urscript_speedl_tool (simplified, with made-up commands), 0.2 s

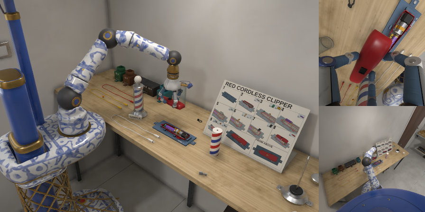R 75 739 1264, -1 100 0, -72 0 -70, 58, tips 0 -40 142, 31 19 141, -30 17 141. Base. Camera 872, 1 52 86, 100 -1 0

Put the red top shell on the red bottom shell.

speedl(in_tool([0.253, 0.155, 0.025, 0.00, 0.00, 0.00]), a=5)
rq_move(178)
set_thumb([0.000, 0.000, 0.000])
set_index([0.000, 0.000, 0.000])
set_middle([0.000, 0.000, 0.000])
set_base([0.000, 0.000, 0.00])
